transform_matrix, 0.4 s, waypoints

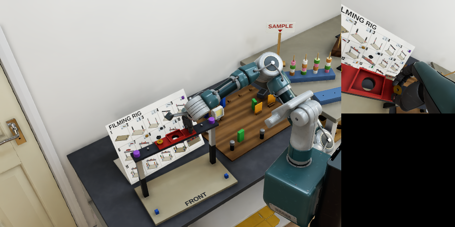R 510 38 1051, 4 -3 -100, 82 -57 4, 17, tips 14 32 124, 24 60 125, 7 66 125, -10 43 56, -22 42 51. Base. Camera -286 852 2085, 57 -52 -64, -73 -67 -11
matrix: 0.575 0.817 0.035 0.510 0.818 -0.575 -0.025 0.038 0.000 0.043 -0.999 1.051; gripper: 0.017; thumb: 0.014 0.032 0.124; index: 0.024 0.060 0.125; middle: 0.007 0.066 0.125; ring: -0.010 0.043 0.056; little: -0.022 0.042 0.051
base: 0.000 0.000 0.000

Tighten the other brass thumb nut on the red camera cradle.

matrix: 0.580 0.814 0.035 0.510 0.814 -0.580 -0.025 0.039 0.000 0.043 -0.999 1.053; gripper: 0.023; thumb: 0.014 0.028 0.124; index: 0.024 0.065 0.125; middle: 0.007 0.070 0.125; little: -0.021 0.041 0.051
